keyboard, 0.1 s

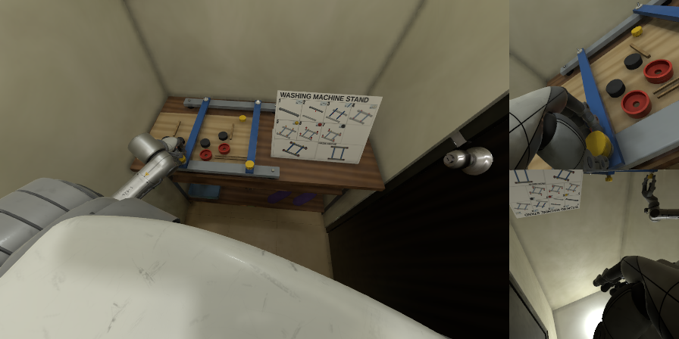R 282 526 -151, 49 -82 28, -60 -9 80, 104, tips 9 -10 133, 25 112 135, 7 113 135, -11 113 131. L -319 635 450, -2 100 0, 3 0 -100, 28, tips 15 -29 134, 26 -73 135, 7 -72 135, -11 -43 68. Base. Camera 719, 0 85 53, 100 0 0

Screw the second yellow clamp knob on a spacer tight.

L> e6 x15 thumb 0 2 2 middle 0 -1 1
